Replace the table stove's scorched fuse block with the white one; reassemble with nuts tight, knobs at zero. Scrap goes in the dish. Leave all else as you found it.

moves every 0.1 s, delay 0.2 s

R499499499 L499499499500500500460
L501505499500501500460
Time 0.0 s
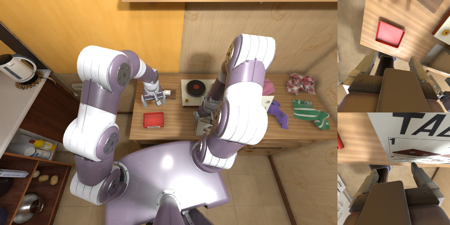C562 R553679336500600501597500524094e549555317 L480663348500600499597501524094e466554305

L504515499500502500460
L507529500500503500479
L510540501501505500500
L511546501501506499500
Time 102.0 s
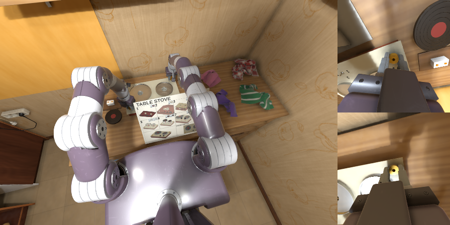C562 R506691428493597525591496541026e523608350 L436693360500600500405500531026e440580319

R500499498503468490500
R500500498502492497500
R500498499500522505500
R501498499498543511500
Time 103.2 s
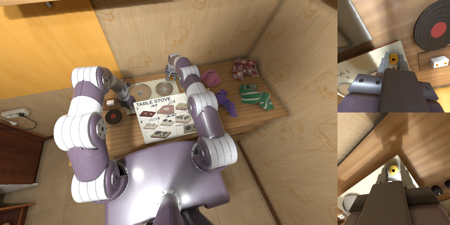C562 R506691428494596526591515462037e523608350 L436693360500600500405500531026e441580319

R500498498502480495500
R500498498503457489500
R500499498503446486500
R500499498503444485500
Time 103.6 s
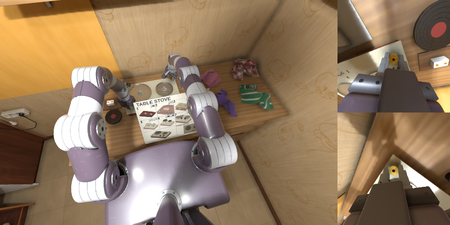C562 R506691428494596526591516463027e523607350 L436693360500600500405500531026e441580319

R500500499504444485500
R500499499504444485500
R500499498504444485500
R500499498504448485500
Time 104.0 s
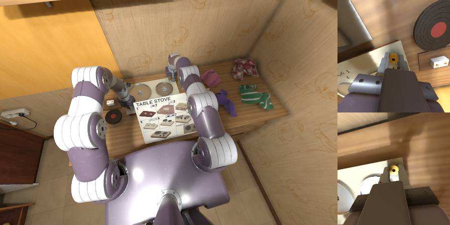C562 R506691428493596526591495541026e523608350 L436693360500600500405500531026e440580319

R500499498503467490500
R500500498502487495500
hold
hold
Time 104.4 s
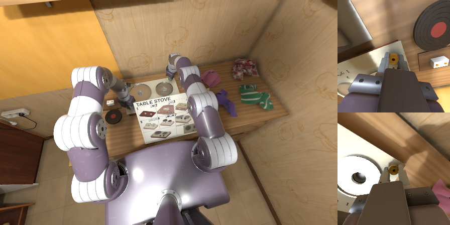C562 R506690428493597525551482584027e523608350 L436693360500600500405500531026e441580318

R500499498500500500500
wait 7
R500499498500500500510 L500499499500500500510
R500499498500501500509 L500499499500501500500
R500499499501506501500 L500499499500505500500
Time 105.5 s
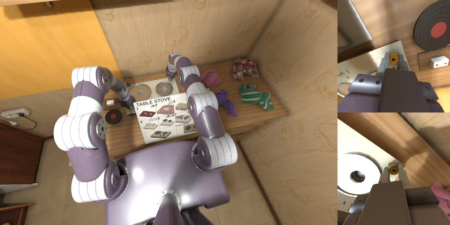C562 R506691428494597525550481585036e523608350 L436693360500600500405500531032e441580319

R500499499500524506500 L500499499501524500500
R500499498498543511500 L500499499501545500500
R500499499497553514500 L500499499500556501500
R500499499496554514500 L500500499500557501500
